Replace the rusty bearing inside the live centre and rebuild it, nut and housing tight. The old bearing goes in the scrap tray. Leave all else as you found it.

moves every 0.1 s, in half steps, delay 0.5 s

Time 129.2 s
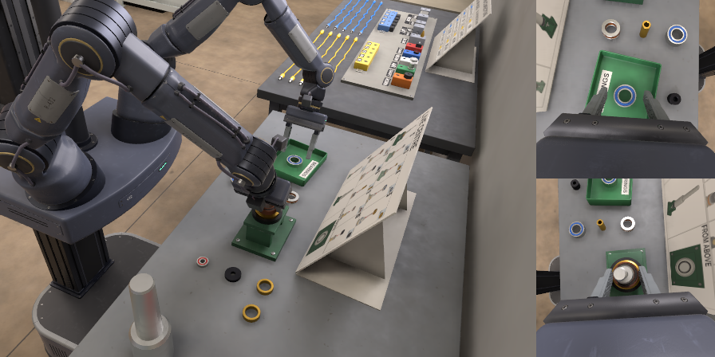C540 R514665426519587546592500462046e444561396 L534679495481587454407500538065e495569514

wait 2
R496490499
R496478499
R498458501
R498440501
R498424499
R498416499
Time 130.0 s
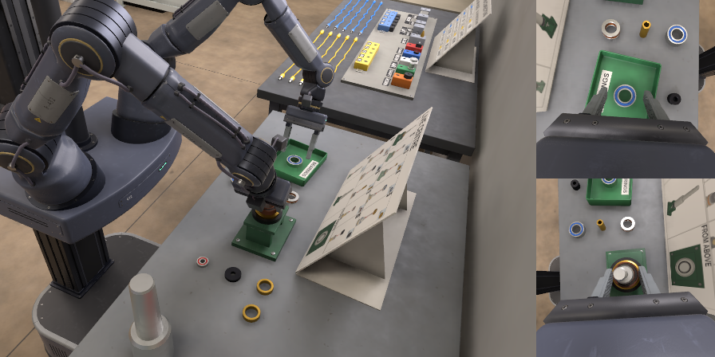C540 R514665426519587546592500462046e444562396 L534679495481587454407500538065e495569514

R496416499
R497420497
R496428484
R494440469
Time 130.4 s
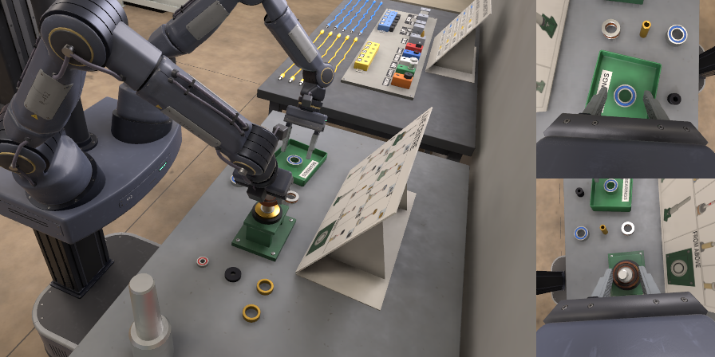C540 R514657426519587546592500462046e440558397 L534679495481587454407500538065e495568514

R490460441
R485480415500502500500
R482500397500506500500
R482516391500508500500
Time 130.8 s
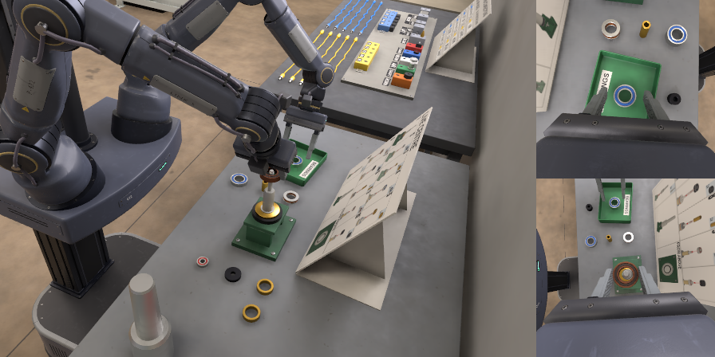C540 R514639426519587546592500462046e432552399 L534679495481587454407500538065e495569514

R482526395500506500500
R482532395498508499500
R482536395498510499500
R484538397501510498500
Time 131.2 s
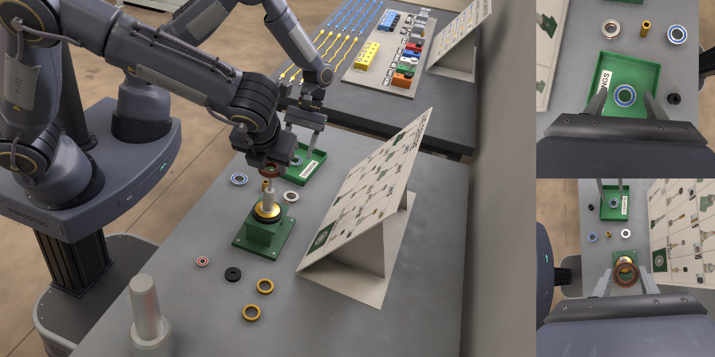C540 R512630417519587546592500462046e427551395 L534679495481587454407500538065e495569514

R482540397500510500500
R483538399500510500500
R482538395500510500500
R482538395500510500500
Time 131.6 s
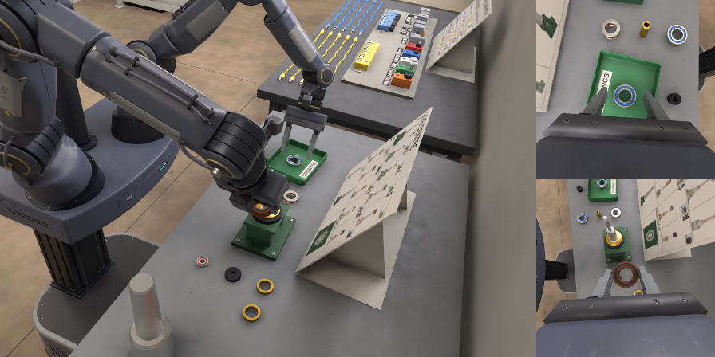C540 R508635390522587545590500456046e426554388 L534679495481587454407500538065e495569514

R484538397498508499500
R484540397498508499500
R482540397500510500500
R483540399500508500500
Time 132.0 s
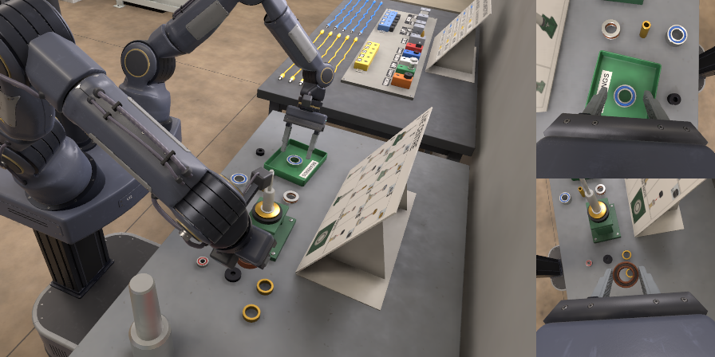C540 R504643371525587543587500450046e428559380 L534679494481587454407500538065e495569514

R486548413498506499500
R488558426498506499500
R489568443
R492570462
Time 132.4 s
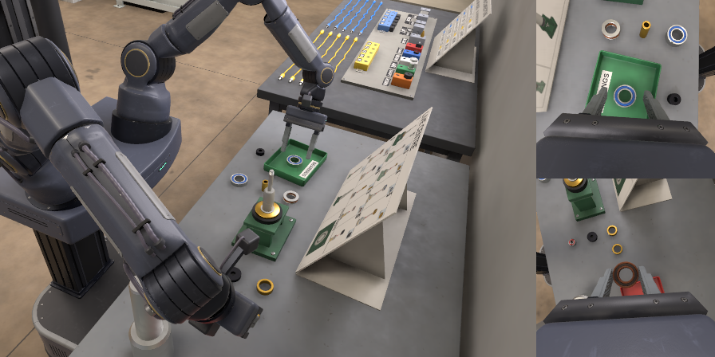C540 R500653345528587541583500444046e432568370 L534679494481587454407500538065e494568514

R497556482
R497536495
R498514501
R498502501
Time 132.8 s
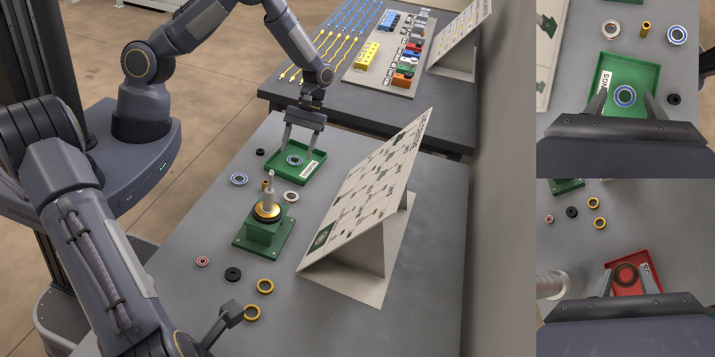C540 R497664325530587540580500440046e434583359 L534679494481587454407500538065e494568514

R499498502
hold
hold
hold
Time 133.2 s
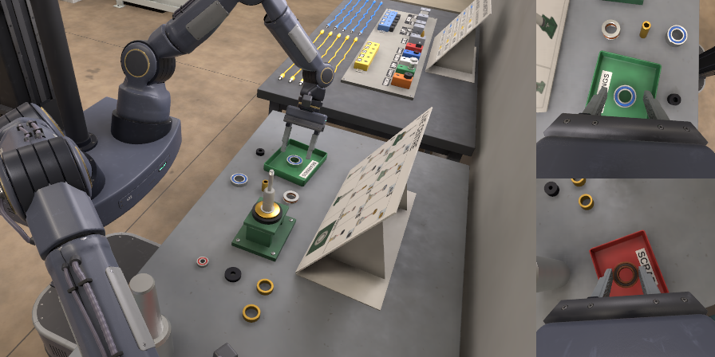C540 R496676320530587540580500439046e436592355 L534679494481587454407500538065e494568514

R498504501 L499504502
R498512501 L498510499
R499524502 L498520499
R499532502 L498526499
R499528502 L498522499
R498518499 L498512499
R498508501 L498506501
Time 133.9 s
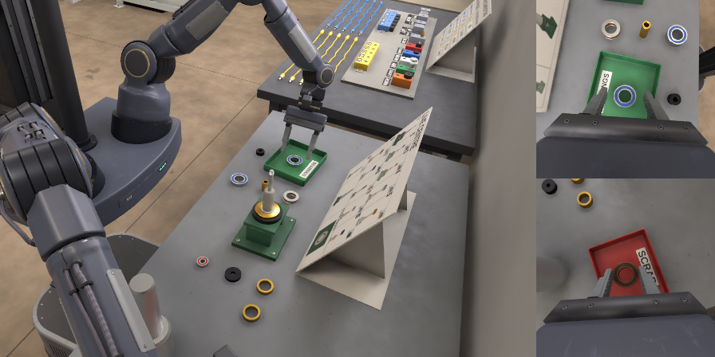C540 R496677320530587539579500439046e436593354 L534679494481587454407500538065e495569514

hold
hold
R499498502500500500512 L499498502500500500460
L499498502500500500460
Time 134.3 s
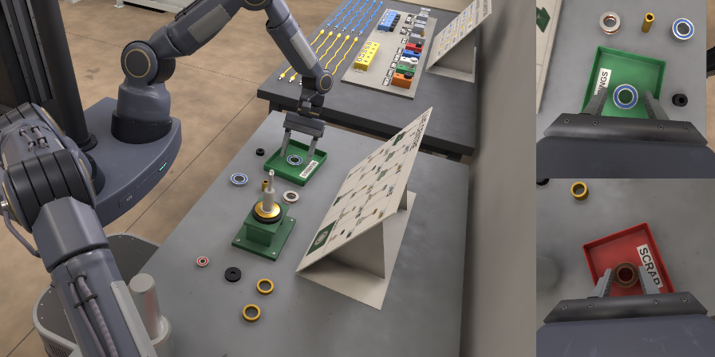C540 R496684320530587540579500439046e437596353 L534684494481587454407500538065e497572514

L499498502500500500460
hold
hold
L498500499500500500460
R498498499 L498500499500500500490
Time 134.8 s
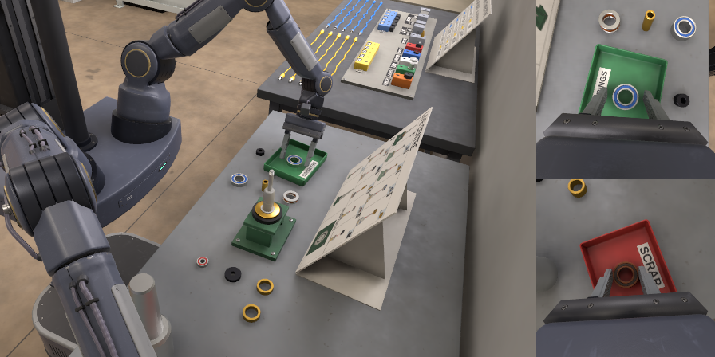C540 R496685320530587539579500439046e437597353 L534685494481587454407500538065e498572514

L498500501500500500490
R498498501 L498500501500500500490
hold
hold
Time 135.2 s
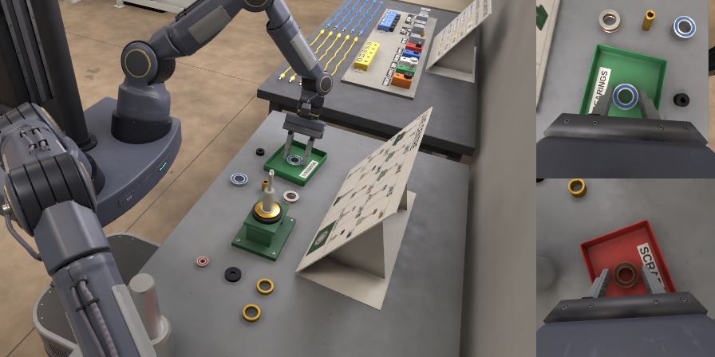C540 R496685320530587540579500439058e437597353 L534685494481587454407500538046e498572514

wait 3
R499486502 L498488501
R499472502 L498472499
R498452501 L499446496
R499440504500498500500 L496426491e465460492
R501436513 L491420474e456456485
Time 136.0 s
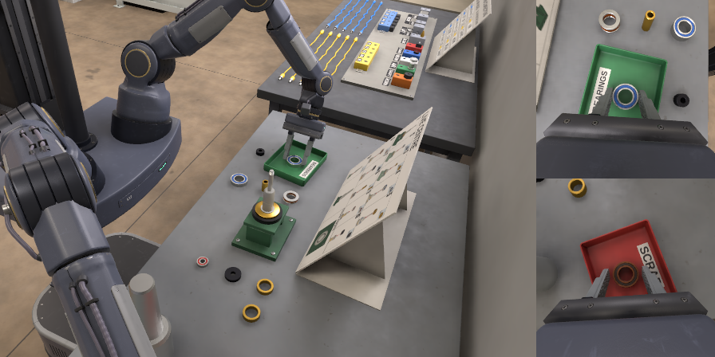C540 R496685320530587540579500439058e437597353 L534685494481587454407499538046e498572514

R502446521500496500496 L485422452e454456485
R504460537500494500500 L480428434e453460482
R507476548500492500500 L478434425e456464479
R511490562500490500500 L475436420498500499500e456468479
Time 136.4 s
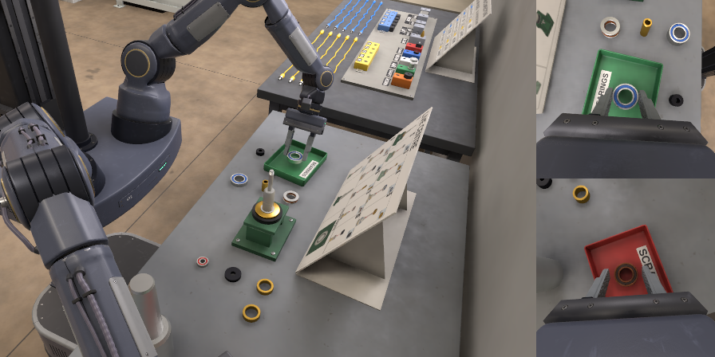C540 R496679320530587539579500439058e436594354 L534679494481587454407499538046e494568514

R513500570500490500500 L475438420
R517508586500488500500 L475436420
R519512595500484500500 L477438421
R519514601500484500500 L477438421
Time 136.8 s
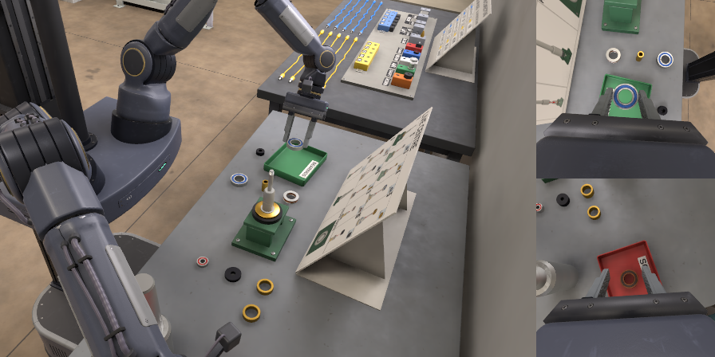C540 R497668324529587540581500442058e435586358 L531663484481587454407500538046e484559511

R517514599500486500500 L475438420
R517516592500486500500 L474440418
R514520581500488500500 L473450413
R511528562 L472466409
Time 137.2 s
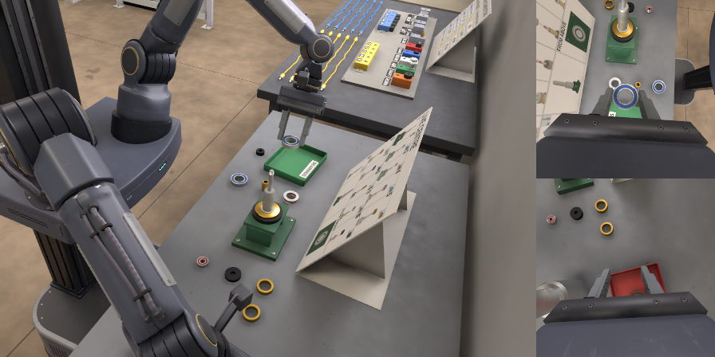C540 R500668339526587542585500448054e437579364 L526649467481587454407500538046e474552507

R507532541500496500500 L474484411
R503532526 L477506421
R501524511 L482528441
R499512504 L488548463
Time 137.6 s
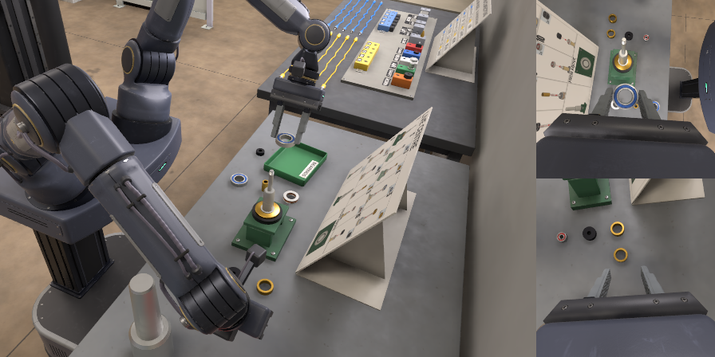C540 R505671358522587545590500457054e440575370 L521637451481587454407500538046e467548504

L491564481
L497562495
L498552501
L499534504
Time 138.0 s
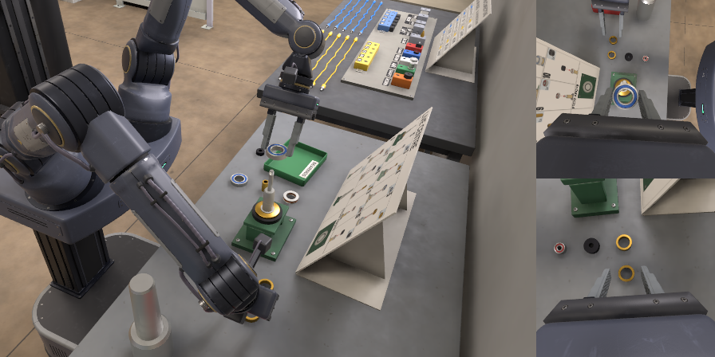C540 R507679370519587546593500462054e444576372 L515632429481587454407500538046e465549495

L499518504
L498512501
L498510501
L499508502e501506488
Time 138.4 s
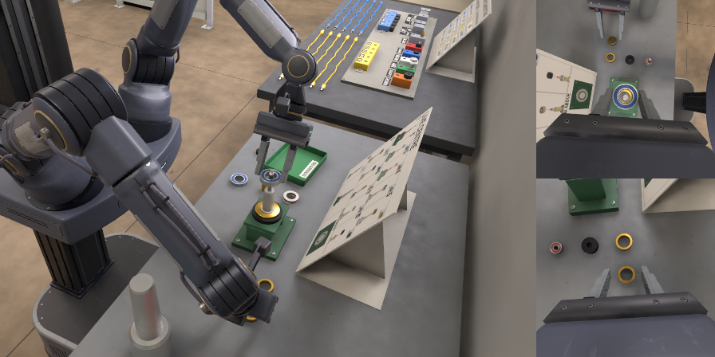C540 R507681371519587546592500462054e444577372 L513645423481587454407500538046e469553489

L499506502
hold
hold
hold
